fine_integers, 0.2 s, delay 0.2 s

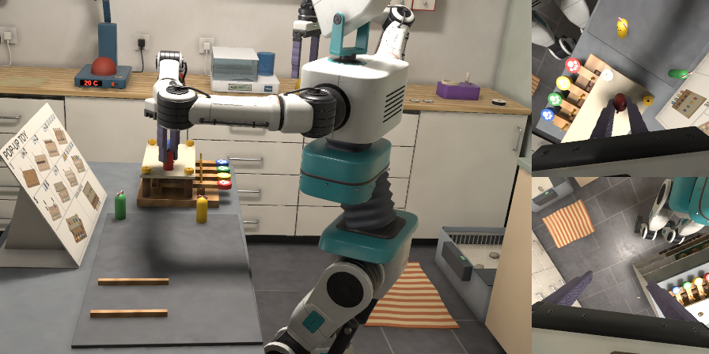R 346 -372 312, 0 0 -100, 0 100 0, 128. L 491 185 132, 0 0 -100, 27 96 0, 27. Base. Camera -463 1535 693, 41 -84 -35, -89 -46 7
34580,-37173,31174,5,-31409,-6,12800,49092,18540,13195,4316,31102,2,2667,0,0,0

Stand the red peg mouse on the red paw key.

34578,-37178,31173,5,-31409,-5,12800,49090,18556,12219,4314,31096,-2,0,-1,3,3
